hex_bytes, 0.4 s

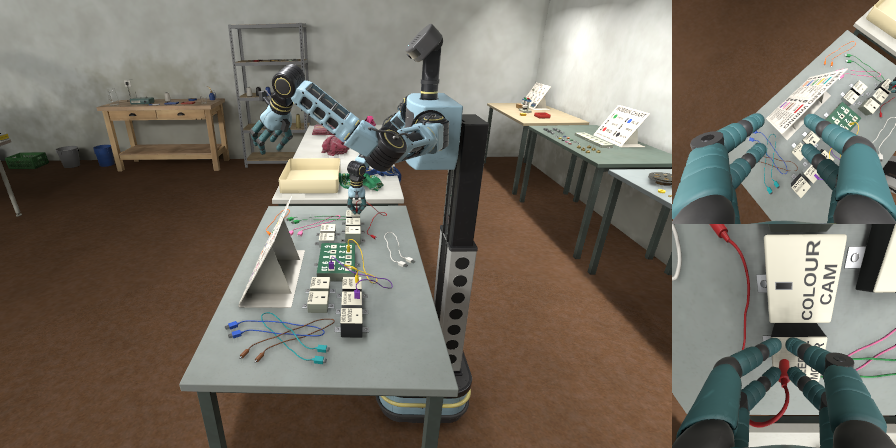R 86 800 1861, 1 99 11, -100 1 4, 3, tips 19 -10 131, 19 9 132, -19 11 132, -19 -11 132. L -205 293 1183, -37 83 41, 74 0 67, 40, tips 19 28 131, 19 -28 131, -19 -28 131, -19 28 131. Base. Camera 888, -1 43 90, 100 2 0

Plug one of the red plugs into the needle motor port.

7FB80380F800800800B2B80078D80080087F8008008D984A80072984C7FF7FF800800800800A3A800800800800800800800800800800800800800800800
